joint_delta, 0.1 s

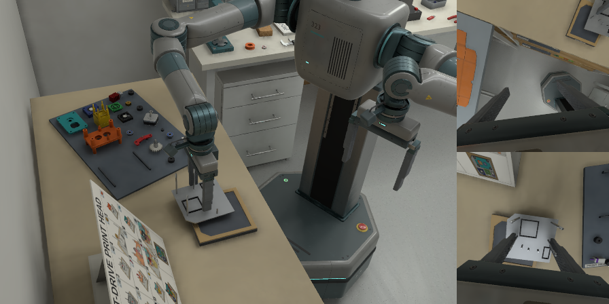R joints 90 14 -96 80 -89 84 -90, 665 -19 59, 0 0 -100, -41 -91 0, 92. L joints 109 66 -87 124 109 -103 61, 454 348 251, 0 0 -100, 0 -100 0, 128. Torso joints 644. Base. Camera 1342 647 1043, -58 -49 -66, -67 74 4

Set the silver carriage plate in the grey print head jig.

R497446500478495500560490 L500500500500501500501500 B500500500
